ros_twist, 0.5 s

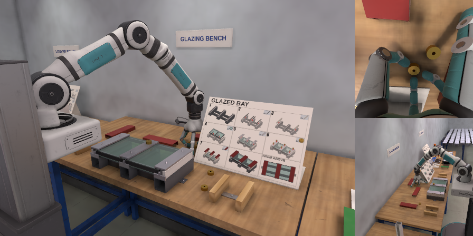R 637 -211 7, 0 0 -100, 64 -77 0, 38, tips 0 -27 132, 113 -37 129, 16 22 132, -16 22 132, -112 -37 129. Base. Camera -368 -769 512, 80 52 -30, 54 -84 -2

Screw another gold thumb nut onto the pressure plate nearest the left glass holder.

twist: {linear: {x: -0.001, y: 0.000, z: -0.012}, angular: {x: 0.00, y: 0.00, z: 0.00}}
gripper: {position: 0.034}
thumb: {thumb_x: 0.000, thumb_y: 0.008, thumb_z: 0.000}
index: {index_x: 0.000, index_y: 0.000, index_z: 0.000}
middle: {middle_x: -0.004, middle_y: -0.005, middle_z: 0.000}
ring: {ring_x: 0.004, ring_y: -0.005, ring_z: 0.000}
little: {little_x: 0.000, little_y: 0.000, little_z: 0.000}
cmd_vel: {linear: {x: 0.000, y: 0.000}, angular: {z: 0.000}}
